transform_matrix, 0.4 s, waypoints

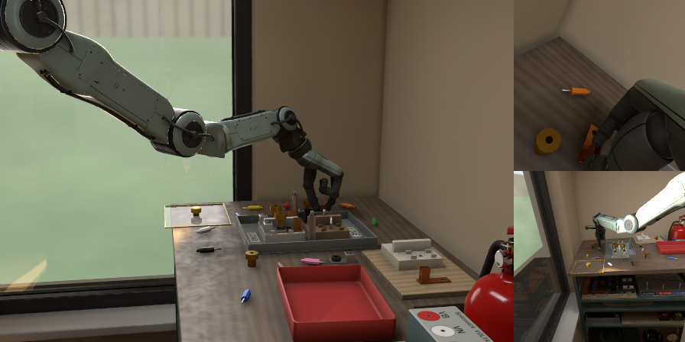R 759 394 33, 0 0 -100, 100 -6 0, 4, tips 20 40 148, 22 72 150, 8 54 76, -13 52 68. Base. Camera 219 -1144 500, 22 95 -22, 97 -23 0
matrix: 0.057 0.998 -0.004 0.759 0.998 -0.057 -0.002 0.394 -0.002 -0.004 -1.000 0.033; gripper: 0.004; thumb: 0.020 0.040 0.148; index: 0.022 0.072 0.150; middle: 0.008 0.054 0.076; ring: -0.013 0.052 0.068
base: 0.000 0.000 0.000

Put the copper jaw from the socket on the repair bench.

matrix: 0.058 0.998 -0.007 0.759 0.998 -0.058 -0.004 0.394 -0.004 -0.007 -1.000 0.029; gripper: 0.008; thumb: 0.020 0.037 0.148; index: 0.022 0.076 0.150; middle: 0.008 0.053 0.077
